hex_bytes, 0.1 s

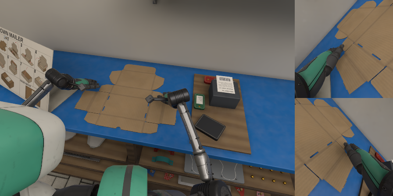R 95 702 542, 1 100 -7, -1 7 100, 29, tips 55 104 74, 26 143 97, 4 153 102, -17 145 98, -40 121 88. L -302 698 627, -3 100 -6, -39 -7 -92, 28, tips 55 -104 74, 26 -140 101, 5 -153 102, -18 -145 97, -39 -120 89. Base. Camera 1513, 0 74 67, 100 0 0

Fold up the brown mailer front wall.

8357D384B800800800B1D80080080080080080080080080080080080080080080083C82F84A800800800B71800800800800800800800800800800800800800800800800800800
